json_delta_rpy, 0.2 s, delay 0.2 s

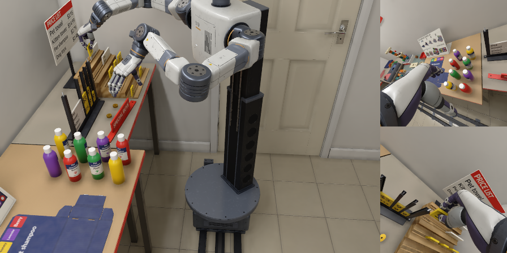R 486 -519 1112, -8 -16 -98, 80 -60 3, 2, tips 15 39 124, 23 56 126, 6 56 125, -10 40 60, -21 38 55. L 502 12 1148, 0 0 -100, -100 0 0, 96, tips 15 12 123, 21 -106 124, 4 -106 125, -13 -107 122, -28 -104 102. Base. Camera 884 1160 1855, -40 -69 -61, -86 52 -2

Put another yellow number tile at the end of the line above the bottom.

{"right": {"position": {"x": 8.4, "y": 4.3, "z": -8.1}, "rotation": {"roll": -0.5, "pitch": 0.1, "yaw": 0.0}, "grip": 0.00}}
